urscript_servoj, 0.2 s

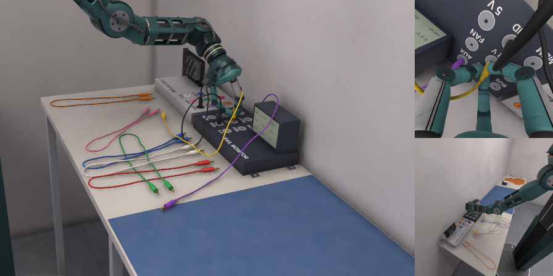R joints 18 35 48 -58 -78 -72, 553 -287 75, 16 -34 -93, 34 90 -27, 7, tips 0 -10 151, 13 7 151, -10 6 151. Torso joints 779. Base. Camera -589 -1072 677, 71 54 -45, 63 -77 6
servoj([0.3055, 0.6175, 0.8433, -1.0154, -1.3532, -1.2631])
rq_move(243)
set_thumb([0.000, -0.010, 0.151])
set_index([0.013, 0.007, 0.151])
set_middle([-0.010, 0.006, 0.151])
set_torso([0.779])
set_base([0.000, 0.000, 0.0000])

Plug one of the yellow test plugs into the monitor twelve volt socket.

servoj([0.3064, 0.6244, 0.8108, -1.0197, -1.3388, -1.2416])
rq_move(255)
set_thumb([0.000, 0.003, 0.144])
set_index([-0.004, -0.003, 0.141])
set_middle([0.008, -0.004, 0.139])
